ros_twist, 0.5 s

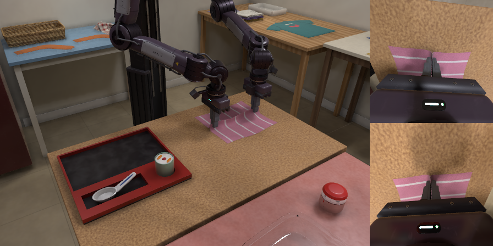R 365 -200 23, 0 0 -100, -90 45 0, 2. L 453 -17 24, 0 0 -100, 89 -45 0, 2. Base. Camera 794 -1074 642, -46 71 -54, 85 53 -1

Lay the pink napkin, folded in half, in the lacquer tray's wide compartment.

right_twist: {linear: {x: 0.027, y: -0.014, z: 0.154}, angular: {x: -0.05, y: -0.24, z: 0.23}}
right_gripper: {position: 0.000}
left_twist: {linear: {x: -0.015, y: 0.009, z: 0.162}, angular: {x: -0.06, y: -0.23, z: 0.23}}
left_gripper: {position: 0.001}
cmd_vel: {linear: {x: 0.000, y: 0.000}, angular: {z: 0.000}}
